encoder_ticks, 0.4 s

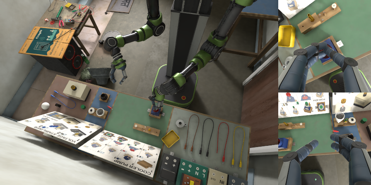R joints 37 -12 121 58 -98 50, 476 -330 1027, 71 0 -71, 0 -100 0, 28, tips 0 -23 146, 12 21 146, -12 22 146. L joints -28 7 88 30 -75 70, 539 -60 907, 52 -8 -85, -52 -82 -25, 0, tips 0 6 145, 12 -3 146, -12 -3 146. Torso joints 744. Base. Camera 840 57 1912, -34 -23 -91, -32 94 -12
2471,1914,3420,2706,936,2616,28,0,-23,146,12,21,146,-12,22,146,1724,2133,3051,2388,1191,2841,0,0,6,145,12,-3,146,-12,-3,146,744,0,0,2048

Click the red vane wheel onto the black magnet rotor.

2472,1914,3421,2707,936,2616,28,0,-24,145,12,22,147,-12,22,146,1767,2303,2853,2484,1008,3044,0,0,4,144,12,-1,145,-12,-1,145,744,0,0,2048
